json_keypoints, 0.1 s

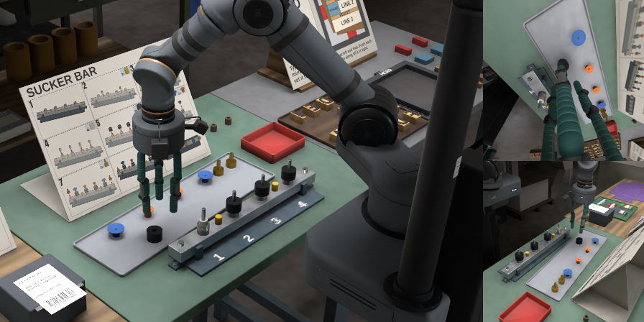R 527 150 97, -1 -1 -100, 94 33 -1, 46. Camera -469 1065 1046, 55 -64 -53, -74 -67 5
{"arm": {"points": [528.1, 151.0, 216.8, 496.0, 139.3, 97.1, 558.4, 161.2, 96.5]}}

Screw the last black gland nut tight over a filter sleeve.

{"arm": {"points": [532.4, 156.6, 196.8, 502.4, 142.1, 76.9, 561.9, 170.9, 76.7]}}
